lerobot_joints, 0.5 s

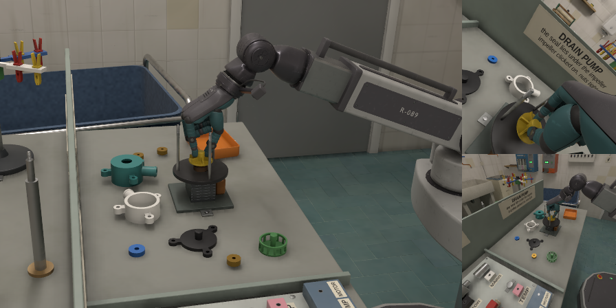R joints -7 111 75 2 -74 -2, 673 98 109, 0 1 -100, 99 15 0, 0, tips 16 36 122, 16 60 122, 7 32 72, -8 28 66, -17 30 57. Torso joints 473. Base. Camera 734 1309 667, -9 -90 -42, -100 8 4
{"j1.pos": -7.1, "j2.pos": 110.7, "j3.pos": 75.3, "j4.pos": 1.5, "j5.pos": -73.8, "j6.pos": -1.6, "grip.pos": 0, "thumb_x.pos": 16.1, "thumb_y.pos": 36.2, "thumb_z.pos": 122.5, "index_x.pos": 16.1, "index_y.pos": 60.0, "index_z.pos": 121.8, "middle_x.pos": 7.0, "middle_y.pos": 31.8, "middle_z.pos": 72.4, "ring_x.pos": -8.1, "ring_y.pos": 28.3, "ring_z.pos": 66.1, "little_x.pos": -16.7, "little_y.pos": 30.4, "little_z.pos": 57.3, "t1.pos": 473.5, "forward.pos": 0.0, "left.pos": 0.0, "turn_left.pos": 0.0}

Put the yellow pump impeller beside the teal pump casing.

{"j1.pos": -7.0, "j2.pos": 111.3, "j3.pos": 78.5, "j4.pos": 1.6, "j5.pos": -74.2, "j6.pos": -1.7, "grip.pos": 0, "thumb_x.pos": 18.4, "thumb_y.pos": 63.6, "thumb_z.pos": 108.3, "index_x.pos": 20.0, "index_y.pos": 37.2, "index_z.pos": 113.9, "middle_x.pos": 7.1, "middle_y.pos": 31.5, "middle_z.pos": 68.9, "ring_x.pos": -8.0, "ring_y.pos": 28.3, "ring_z.pos": 61.8, "little_x.pos": -17.1, "little_y.pos": 31.1, "little_z.pos": 54.7, "t1.pos": 473.9, "forward.pos": 0.1, "left.pos": 0.1, "turn_left.pos": 0.0}
